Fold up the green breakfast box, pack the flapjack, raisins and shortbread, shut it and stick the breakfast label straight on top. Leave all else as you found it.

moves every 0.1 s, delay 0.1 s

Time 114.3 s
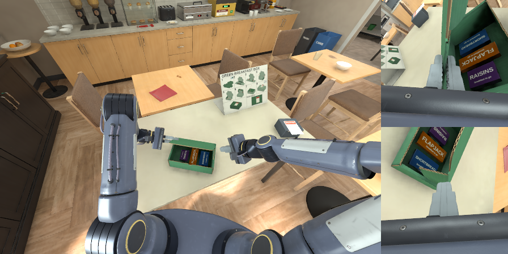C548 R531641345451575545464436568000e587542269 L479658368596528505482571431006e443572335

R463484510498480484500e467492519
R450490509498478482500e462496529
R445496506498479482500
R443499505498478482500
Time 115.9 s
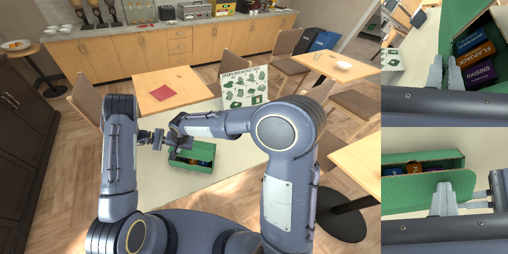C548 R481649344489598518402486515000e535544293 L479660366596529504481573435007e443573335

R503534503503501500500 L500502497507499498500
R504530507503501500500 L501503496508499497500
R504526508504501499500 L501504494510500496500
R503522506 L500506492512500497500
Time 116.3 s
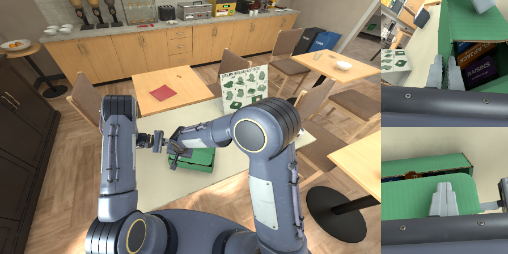C548 R481662345490597524402486516000e528548295 L478662366596527509483580443006e441574335

R502519505503501500500 L499509491513501498500e496513506
R501516502 L500510492514501498500
R501514498 L500510492513501498500
R501502495 L500506494508501499500
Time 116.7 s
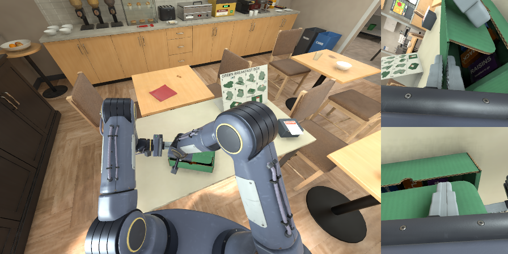C548 R482670346491596527402486516000e521552297 L478666364597520514487590459006e438579337

R502488494
R506472494
R513464497500500500500e531482490
R523469514496499501500e545493508
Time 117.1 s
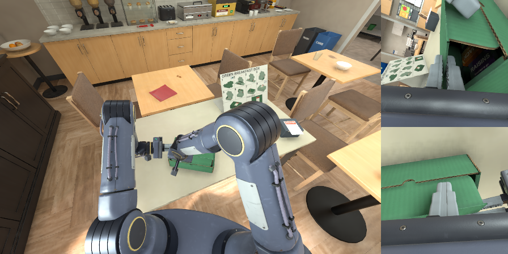C548 R482667344491596528402486516000e523549294 L478667363597518515488593465006e437581338

R530481530492499502500
R528495528493499501500
R518505514
R508509503
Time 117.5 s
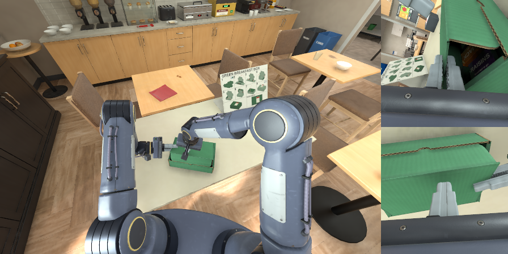C548 R492658353489597520402486516000e539548299 L478667363597518514488593465006e437581338

R503509499
R500505497
hold
hold
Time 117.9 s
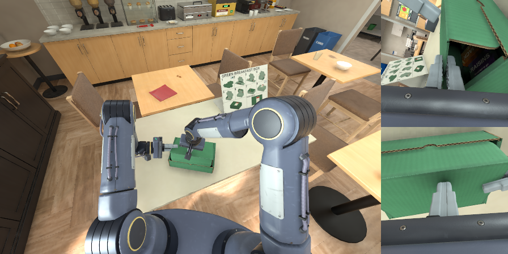C548 R494661354489598520402486515000e540550301 L478667363597518515488593465006e437581338

hold
L500500499501500500520
R500500499
hold
hold
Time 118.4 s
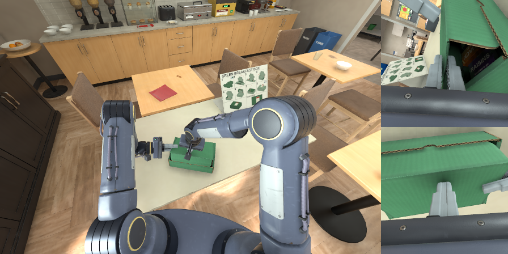C548 R494661354489597520402486515000e540550301 L478667363597518515488593466014e437581338

L501499499
hold
hold
L500499499
R501501498 L499499498
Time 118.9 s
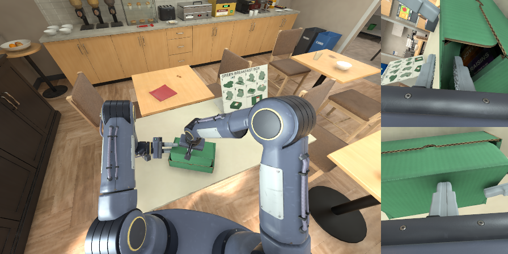C548 R494661354490597520402486515000e540550301 L477667363597518515488593466026e437581338

L497498498
L492497498
R501502498 L486496497
L477495496
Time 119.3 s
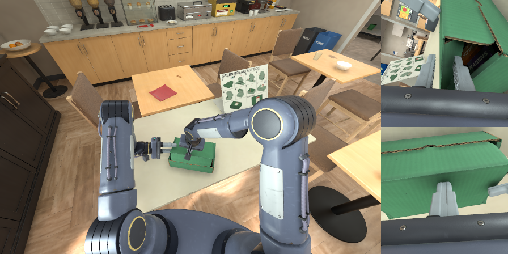C548 R494661353489597520402486515000e540550301 L475667362597518515488593466026e436581338

R501502498 L469493494
R501503498 L463492494e484499496
R500506497 L462492494e485502497
R500511496 L468493494
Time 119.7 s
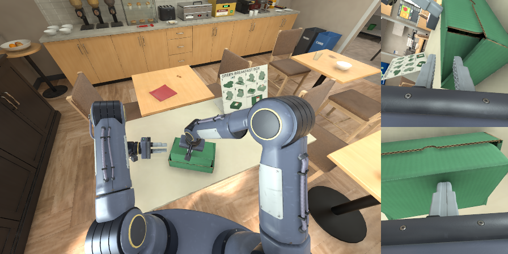C548 R494662353489597520402486515000e539550301 L461664360597518515488593466026e430580336

R500515495 L473494495
R500518495 L482496496e485500495
R501520495 Le490499496
R501518496 L500499499
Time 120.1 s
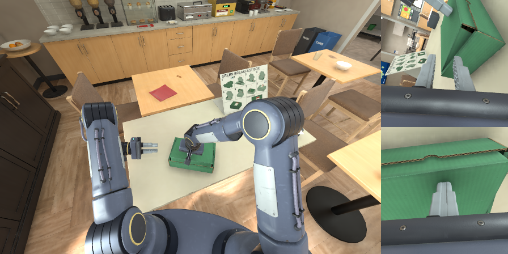C548 R494669352490597520402486515000e537552303 L451662359597518515488593466026e423580334

R501515497
R501511498
R501507499
R501504499
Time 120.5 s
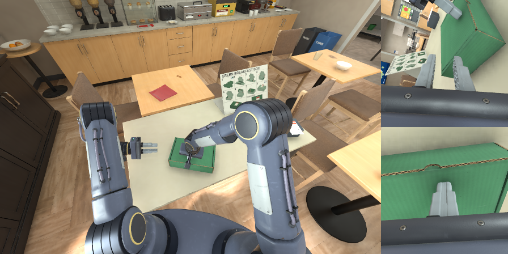C548 R494675351489597520402486515000e534555305 L451662359597518515488593466026e423580334

hold
hold
R501494499500500500524
R501485499
R501472499
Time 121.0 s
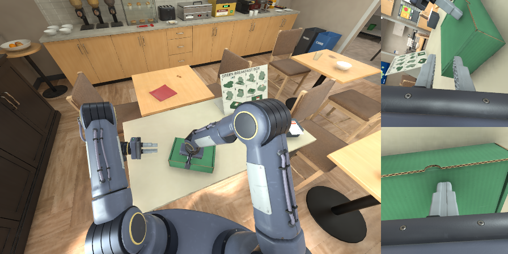C548 R494675351490598520402486515000e534555305 L451662359597518515488593466026e423580334

R500465499500500501500
R500474499
R501489499
hold
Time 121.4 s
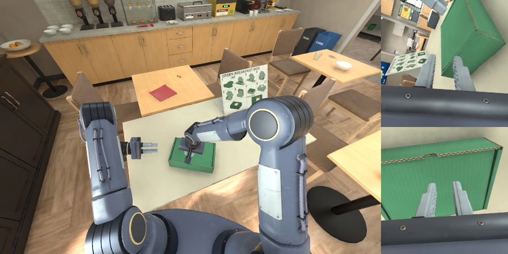C548 R494663351489597520402486515024e539550300 L451662359597518515488593466026e423580334

L500499499
hold
hold
hold
B499497502
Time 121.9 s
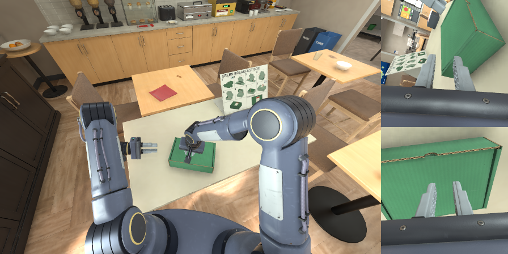C548 R494663351489597519402486515024e539549300 L451662359597518515488593466026e423580334

B495487509
B491472520
B487459529
R503499498 B484450535
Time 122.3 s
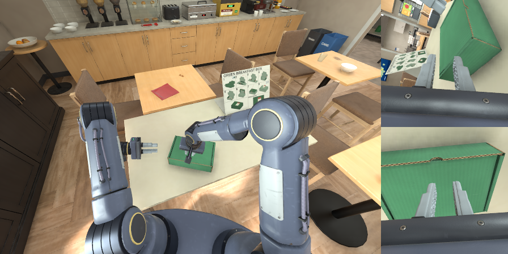C549 R495663350489597519402486515024e539549300 L452662358597518515488593466026e423580335

B482444539
B482443540
B483447538
B485455532
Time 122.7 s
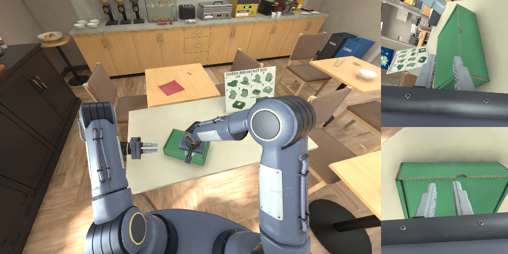C548 R494663351489597520402486515024e537549301 L451662359597518515488593466026e421580337

B489467523
B493481514
hold
hold
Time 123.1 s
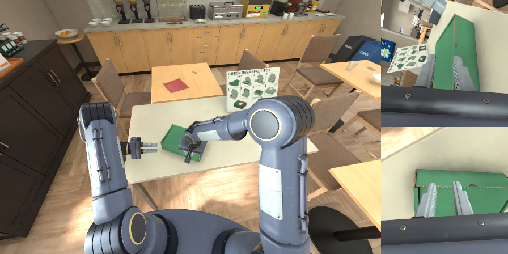C548 R494663351488597520402485515024e537550301 L450662359597518515488593466026e421580335

hold
hold
hold
hold
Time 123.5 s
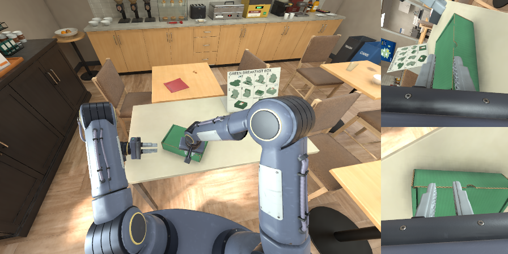C548 R494663351489597519402486515024e539550300 L451662359597518515488593466026e422580334

hold
R524498502504504505500
R548496505508507510500
R562495506510509512500
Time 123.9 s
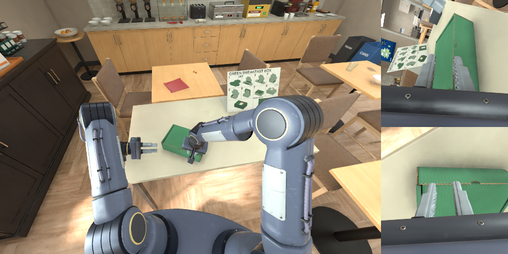C548 R501663352485596524404481518024e542549299 L451662359597518515488593466026e423580334

R560494505510509512500
R558492506510509512500
R556491506510509512500
R554491505509509511500
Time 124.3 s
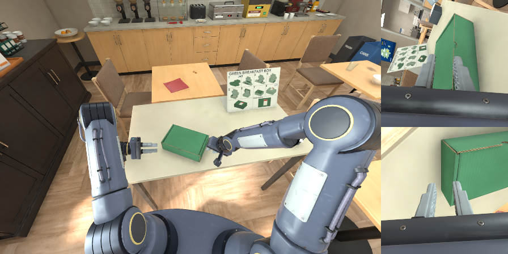C548 R525660355473587540412461526024e563545293 L451662359597518515488593466026e422580334

R547492504508507509500
R545493504507507509500
R543494505507507509500
R545494505507507509500
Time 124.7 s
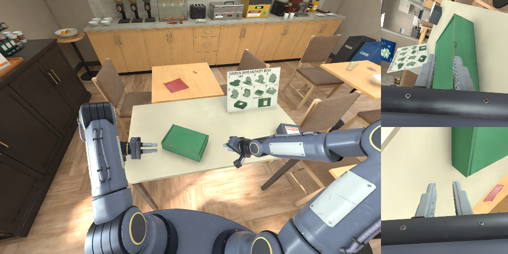C548 R545657357466578553422446530024e588550285 L451662359597518515488593466026e422580334

R544493504507507509500
R545493504507507509500
R545493504507507509500
R550493505508508510500
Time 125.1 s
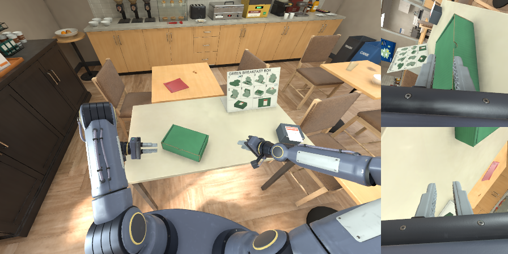C548 R563654359462567563432433531024e611562271 L451662359597518515488593466026e422580334

R556492506510509511500
R560492506510509512500
R563493505511510512500e527579449
R563494505511510512500e516577458
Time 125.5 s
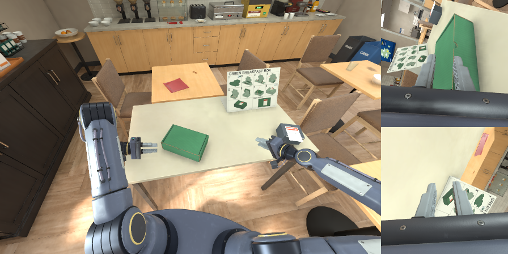C548 R586651362461552576448420528024e628586251 L451662359597518515488593466026e422580334

R562495505510510512500e507572469
R562496506510509512500e500568478
R560499506510509512500e496560489
R560502505510509512500e493555496
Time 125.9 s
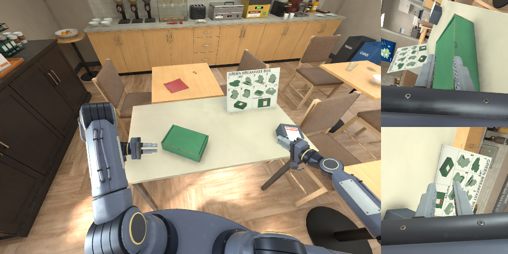C548 R613650365465533588466408522024e632617236 L451663359597518515488593466026e422580334

R560502505510509512500e491549503
R561505505511510512500e489547509
R559509505510510512500e488543516
R557513505510509512500
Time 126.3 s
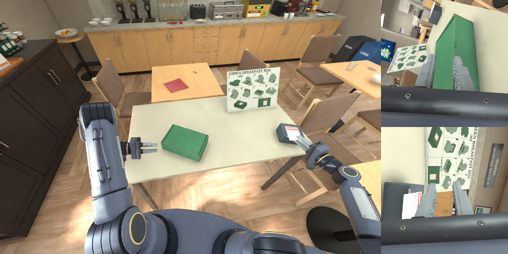C548 R639651367473514595486402510024e629639237 L451662359597518515488593466026e422580334

R556517504510509512500
R537513502507507508500
R515505500
R502499500
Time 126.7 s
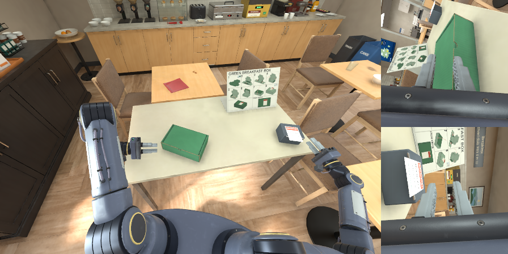C548 R658658369482500598501400500024e624652246 L451662359597518515488593466026e422580334

hold
R499499500
R498512503
R497529508
R496537512
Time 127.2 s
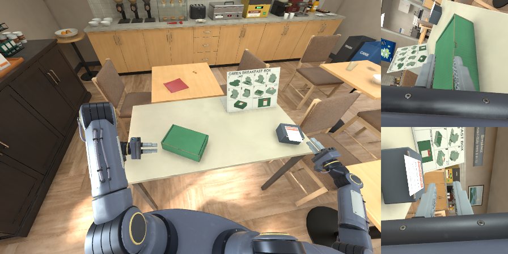C548 R658659369483500598500400500024e623653247 L451662359597518515488593466026e422580334

R496534515
R495524517
R495512519
R496504519
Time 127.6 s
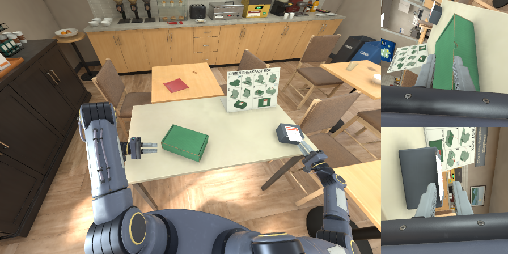C548 R656674376483500598500400500024e619658257 L451662359597518515488593466026e422580334

R497500516
R498499511
R499498506
R499498503
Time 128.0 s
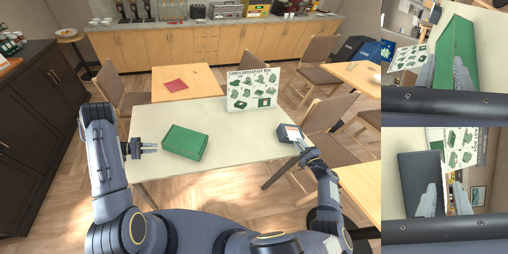C548 R655675383483500598500400500024e618658264 L451662359597518515488593466026e422580334

hold
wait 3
R499499499
R498499499
hold
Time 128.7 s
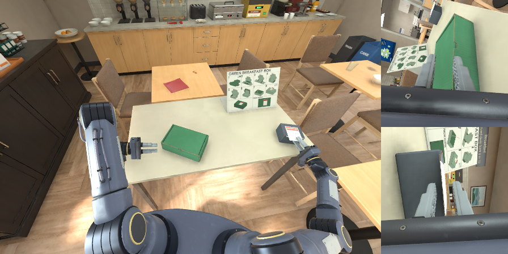C548 R655675384483500598500400500024e618657265 L451662359597518515488593466026e422580334

hold
R499498499500500500476 L499499499500500500474
hold
hold
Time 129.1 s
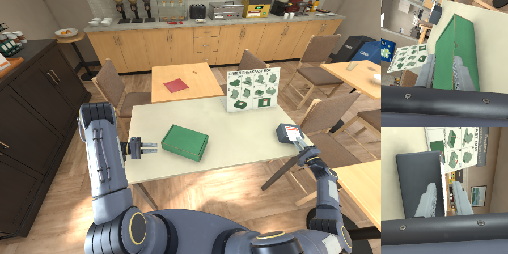C548 R655675384483500599500400500024e618658265 L451662359597518515488593466024e422580334

R499499499 L500500499
hold
hold
hold
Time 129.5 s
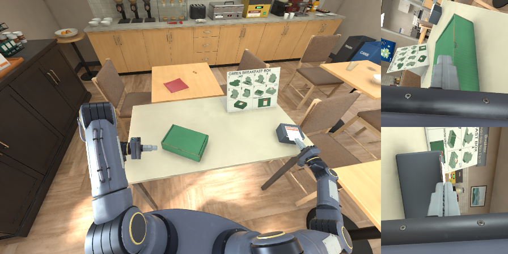C548 R655675384483500599500400500000e618658265 L451662359597518515488593466000e422580334

R499496499
R499493499
R499488498e501500496
R499483497
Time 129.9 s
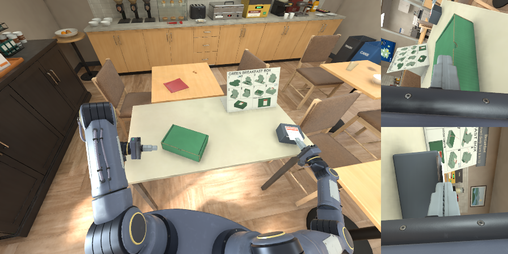C548 R655673384483500599500400500000e619657264 L451662359597518515488593466000e422580334

R500476495
R501469493
R501463490
R500461487
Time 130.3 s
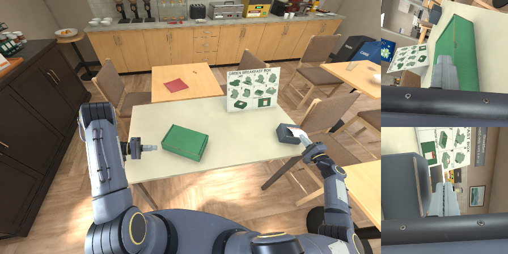C548 R655662382483500599500400500000e621654260 L451662359597518515488593466000e422580334

R481470490
R456485495500501500500
R440492499500502500500
R437491498501502500500
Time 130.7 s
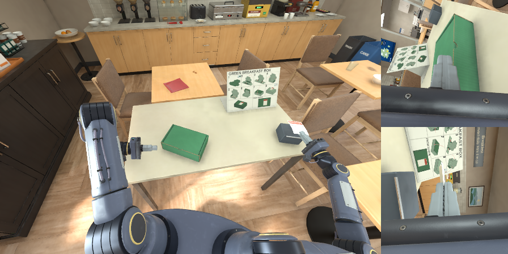C548 R644652379484500599500400501000e625650249 L451662359597518515488593466000e422580334

R438488498501502500500
R438487498500502500500
R439485499
R440485499500501500500 L500498499
